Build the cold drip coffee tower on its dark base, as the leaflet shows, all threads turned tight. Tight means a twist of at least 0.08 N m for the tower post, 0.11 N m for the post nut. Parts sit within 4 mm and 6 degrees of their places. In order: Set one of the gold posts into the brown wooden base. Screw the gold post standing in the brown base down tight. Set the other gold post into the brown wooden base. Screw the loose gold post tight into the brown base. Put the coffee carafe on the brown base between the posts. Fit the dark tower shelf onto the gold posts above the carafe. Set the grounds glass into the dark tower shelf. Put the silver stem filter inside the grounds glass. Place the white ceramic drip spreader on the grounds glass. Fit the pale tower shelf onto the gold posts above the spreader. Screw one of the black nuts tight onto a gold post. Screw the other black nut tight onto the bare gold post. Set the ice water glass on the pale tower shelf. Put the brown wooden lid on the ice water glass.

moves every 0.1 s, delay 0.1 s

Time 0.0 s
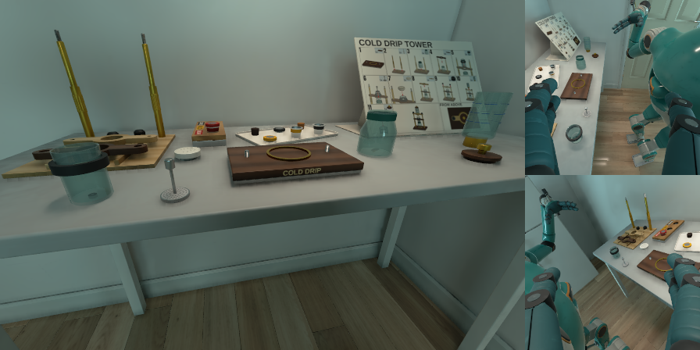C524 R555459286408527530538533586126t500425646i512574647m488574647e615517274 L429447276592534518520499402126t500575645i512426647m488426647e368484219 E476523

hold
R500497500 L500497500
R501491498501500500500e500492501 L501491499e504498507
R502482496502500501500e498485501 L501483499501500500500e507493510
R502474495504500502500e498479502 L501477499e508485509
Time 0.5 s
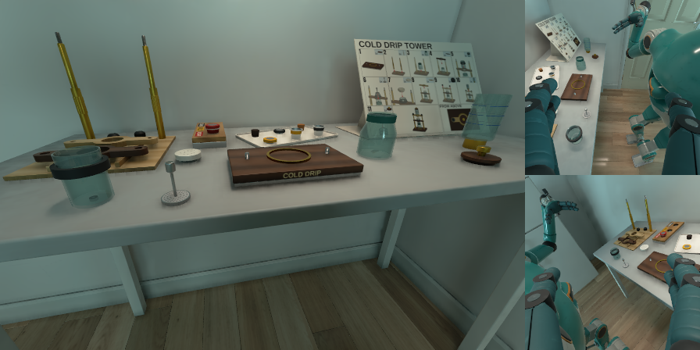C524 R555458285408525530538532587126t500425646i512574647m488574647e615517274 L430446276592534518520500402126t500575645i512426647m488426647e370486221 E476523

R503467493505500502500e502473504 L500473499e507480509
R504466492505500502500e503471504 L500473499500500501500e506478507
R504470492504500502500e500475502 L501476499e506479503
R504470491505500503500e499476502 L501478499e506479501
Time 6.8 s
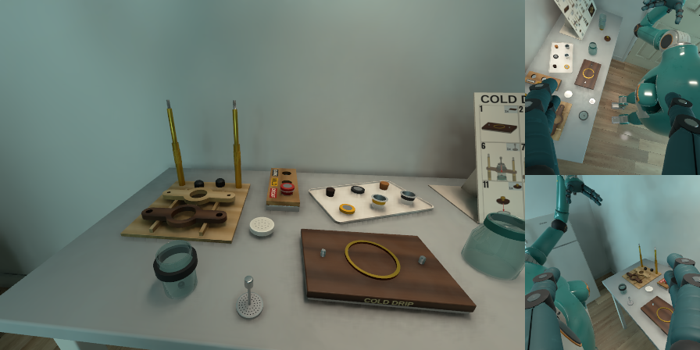C524 R569450247415506553552523582126t500425646i512574647m488574647e625517238 L468418289569572494509483402126t500575645i512426647m488426647e399437260 E491524

R487491492487490508500
R485489491484489509500
R484487489480488510500
R484485488477486512500
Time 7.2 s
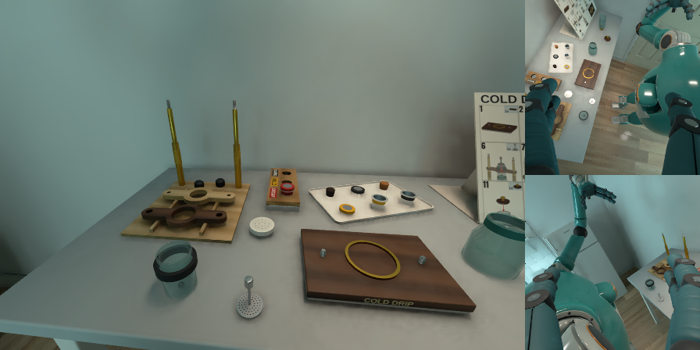C524 R563445242407505537534549580126t500425646i512574647m488574647e628514235 L468418289569572494509483402126t500575645i512426647m488426647e399437260 E491524

R484483489474485513500
R484480490469484513500e508490494
R485477491465484514500e509488493
R487475493461484514500e509489491
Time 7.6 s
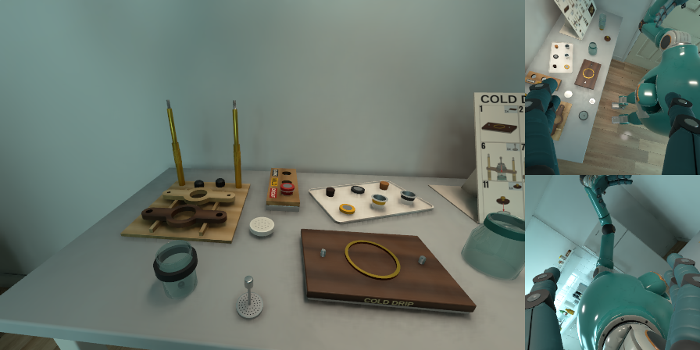C524 R555436237401498513505585553126t500425646i512574647m488574647e632509232 L468418289569572494509483402126t500575645i512426647m488426647e399437261 E491524

R488473497457483515500e508488490
R490470504453483515500e508487491
R492469512449482515500e508486491
R494469521446483516500e508485490
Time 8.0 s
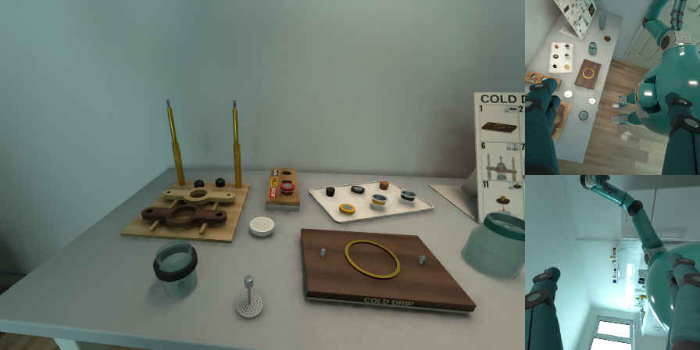C524 R551423238402479495480596482126t500425646i512574647m488574647e636503228 L468418289569572494509483402126t500575645i512426647m488426647e399437260 E491524

R497471532442483516500e508485490
R499475543439484517500e507484491
R500482554437485518500e507483491
R501493565435486520500e506483492
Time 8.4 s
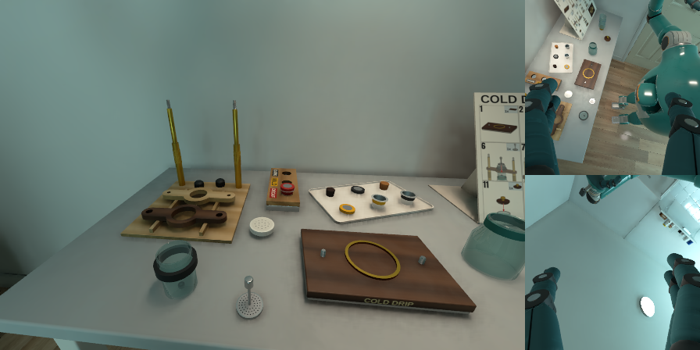C524 R550411256411454503477537410126t500425646i512574647m488574647e639495224 L468418289569572494509483402126t500575645i512426647m488426647e399437260 E491524

R506502572437490523500e505484492
R514508569446498524500
R522512561454503524500
R522514552456499527500
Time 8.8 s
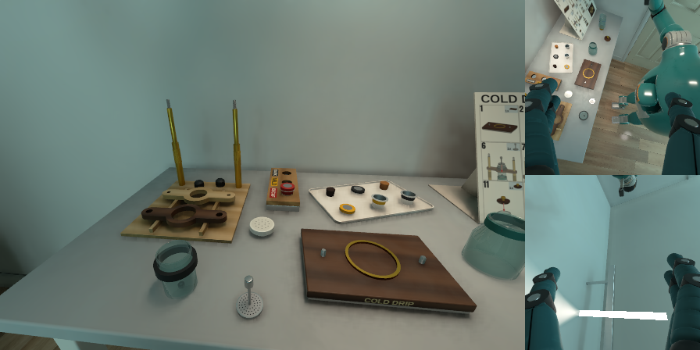C524 R556413286429444542488450414126t500425646i512574647m488574647e641490220 L468418289569572494509483402126t500575645i512426647m488426647e399437261 E491524

R515517551456490531500
R506521554458486531500
R501525555461488527500
R496530553463490524500
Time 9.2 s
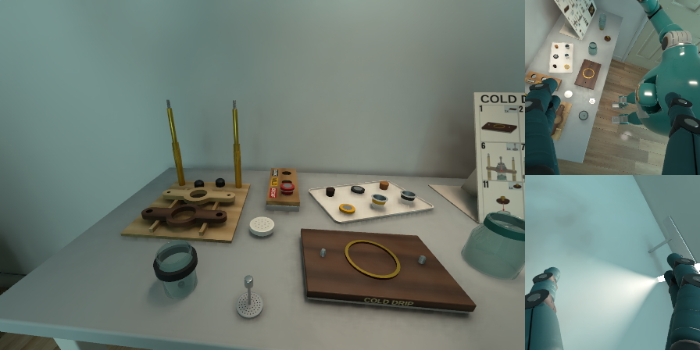C524 R559422310442452566531412463126t500425646i512574647m488574647e639492230 L468418289569572494509483402126t500575645i512426647m488426647e399437260 E491524

R492534550465491522500
R488537546466492520500
R484539541466493518500
R482541536467495516500e491495526
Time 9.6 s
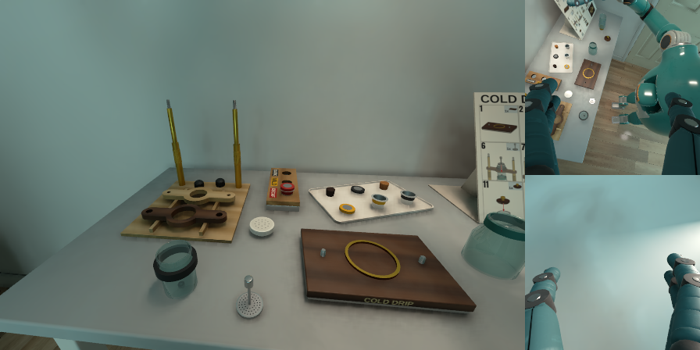C524 R554439331444474579559421515126t500425646i512574647m488574647e635493243 L468418289569572494509483402126t500575645i512426647m488426647e399437261 E491524

R482542532468497514500e492493524
R482541527470498513500e492492523
R483540522471499511500e492492521
R484537518473501509500e492491519
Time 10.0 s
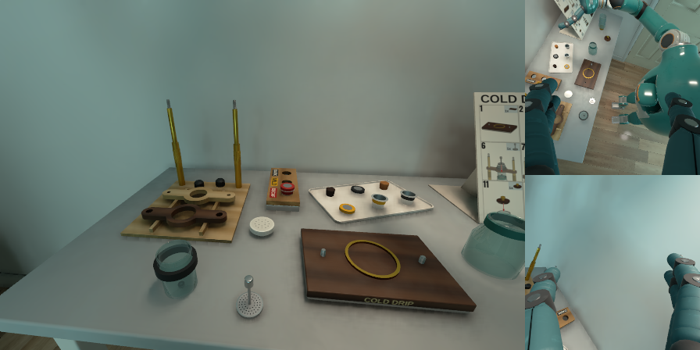C524 R545458344443501582570449549126t500425646i512574647m488574647e631490254 L468418289569572494509483402126t500575645i512426647m488426647e399437261 E491524

R486535514475502507500e493489517
R488535511476502506500e493490516
R490533509478503505500e494491514
R491528506481504504500e494491513
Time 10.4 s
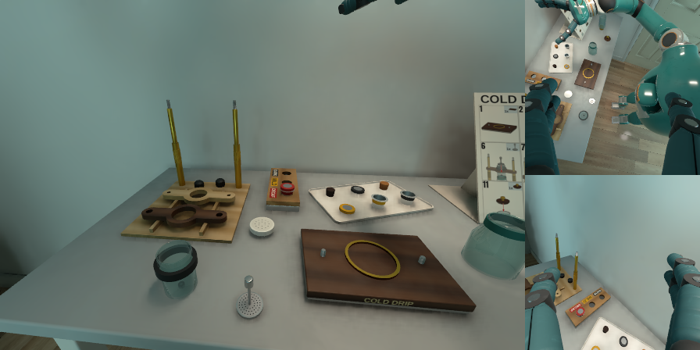C524 R540474349445526579576476561126t500425646i512574647m488574647e628487261 L468418289569572494509483402126t500575645i512426647m488426647e399437261 E491524

R493525504483504503500e494492511
R495522503485504503500e495493509
R497518502488504502500e496493508
R498517502490503501500e497495506
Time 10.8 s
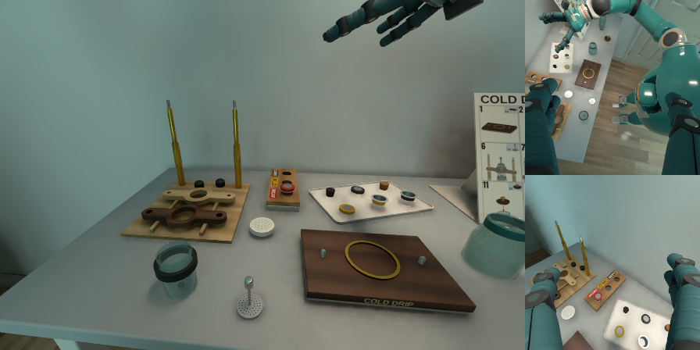C524 R537484351448541575580493559126t500425646i512574647m488574647e626484265 L468418289569572494509483402126t500575645i512426647m488426647e399437261 E491524

R498512501492502501500e497495505
R499507500494502501500e497495504
R500507500495502500500e498498503
hold
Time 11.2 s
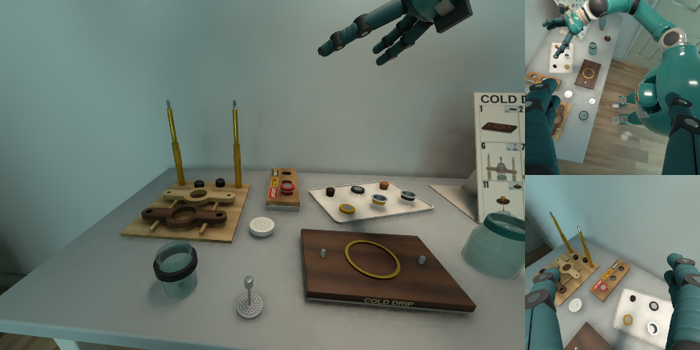C524 R537488351450548572582500557126t500425646i512574647m488574647e625482267 L468418289569572494509483402126t500575645i512426647m488426647e399437261 E491524

R500500500
hold
hold
hold
R493508503502501501500t500507500i500494500m500494500
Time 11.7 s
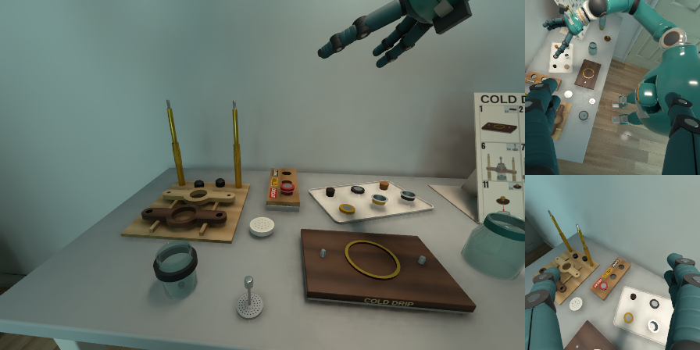C524 R537489351450549572582500557126t500425646i512574647m488574647e625482267 L468418289569572494509483402126t500575645i512426647m488426647e399437260 E491524

R485518506505503503500t500512500i500488500m500488500
R477528508507505504500t500511500i500489500m500489500
R472534509509506505500t500509499i500490499m500490499
R469537510510506505500t500507500i500489500m500489500
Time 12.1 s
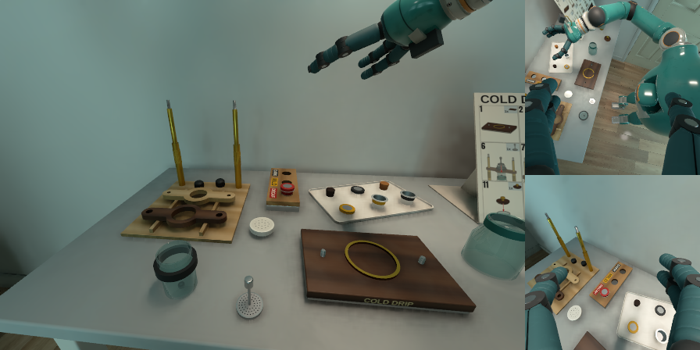C524 R529497354452540578585500553108t500437646i512562647m488562647e617498269 L468418289569572494509483402126t500575645i512426647m488426647e399437260 E491524

R469539511509506505500t500506500i500489500m500489500
R469539512507504503500t500506500i500488500m500488500e463547499
R470539512505503502500t500506500i500489500m500489500e465536499
R470539512t500507500i500489500m500489500
